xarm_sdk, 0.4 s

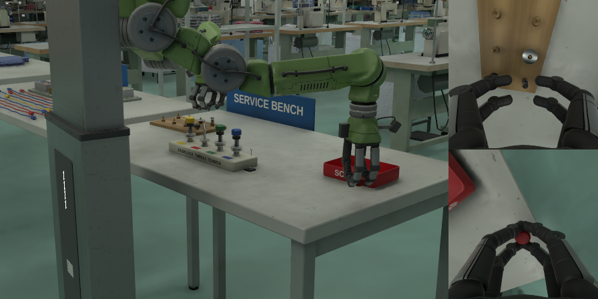R 394 -366 875, 0 0 -100, -29 -96 0, 0, tips 19 -3 146, 18 4 146, -18 2 146, -18 -4 147. L 469 479 887, 0 -1 -100, 93 38 -1, 33, tips 18 25 131, 18 -25 131, -18 -25 131, -18 25 131. Base. Camera -567 -1415 1313, 49 84 -25, 86 -50 0
right.set_servo_cartesian([394.2, -366.5, 875.0, 179.9, 0.2, -17.1])
right.set_gripper_position(0)
right.move_thumb(19.2, -3.2, 146.3)
right.move_index(18.4, 4.0, 146.1)
right.move_middle(-18.4, 2.2, 145.6)
right.move_ring(-18.4, -4.0, 146.5)
left.set_servo_cartesian([469.3, 479.4, 886.7, -179.6, 0.6, 112.1])
left.set_gripper_position(225)
left.move_thumb(18.5, 24.8, 130.8)
left.move_index(18.4, -24.6, 130.8)
left.move_middle(-18.4, -24.9, 130.5)
left.move_ring(-18.4, 24.8, 130.5)
base.move(0.0, 0.0, 0.0)

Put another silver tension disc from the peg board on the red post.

right.set_servo_cartesian([394.0, -366.4, 875.1, 180.0, 0.1, -17.1])
right.move_thumb(18.2, 3.0, 143.3)
right.move_index(18.4, -5.1, 141.8)
right.move_middle(-18.4, -5.4, 141.9)
right.move_ring(-18.4, 5.3, 142.2)
left.set_servo_cartesian([470.7, 510.5, 874.9, -179.9, 0.0, 114.1])
left.set_gripper_position(226)
left.move_thumb(18.5, 24.9, 130.8)
left.move_index(18.4, -24.7, 130.7)
left.move_middle(-18.4, -25.0, 130.4)
base.move(-0.3, 0.0, 0.0)
